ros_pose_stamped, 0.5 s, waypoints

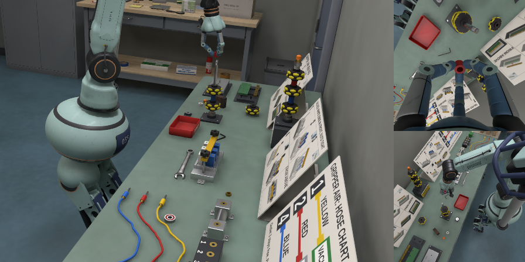R 377 203 327, 20 5 -98, 95 22 21, 15, tips 0 -16 146, 15 7 147, -13 7 146. Base. Camera 634 -1489 755, -16 89 -42, 97 21 8
pose: {position: {x: 0.3769, y: 0.2032, z: 0.3271}, orientation: {x: 0.619, y: 0.779, z: 0.085, w: 0.064}}
gripper: {position: 0.0152}
thumb: {thumb_x: 0.0000, thumb_y: -0.0157, thumb_z: 0.1457}
index: {index_x: 0.0148, index_y: 0.0074, index_z: 0.1468}
middle: {middle_x: -0.0126, middle_y: 0.0073, middle_z: 0.1458}
base: {forward: 0.0000, left: 0.0000, turn_left: 0.000}

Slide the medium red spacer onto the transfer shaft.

pose: {position: {x: 0.3713, y: 0.2756, z: 0.3188}, orientation: {x: 0.585, y: 0.808, z: 0.046, w: 0.050}}
gripper: {position: 0.0004}
thumb: {thumb_x: 0.0000, thumb_y: -0.0038, thumb_z: 0.1398}
index: {index_x: -0.0026, index_y: -0.0019, index_z: 0.1370}
middle: {middle_x: 0.0029, middle_y: 0.0010, middle_z: 0.1370}
base: {forward: -0.0002, left: 0.0000, turn_left: 0.000}
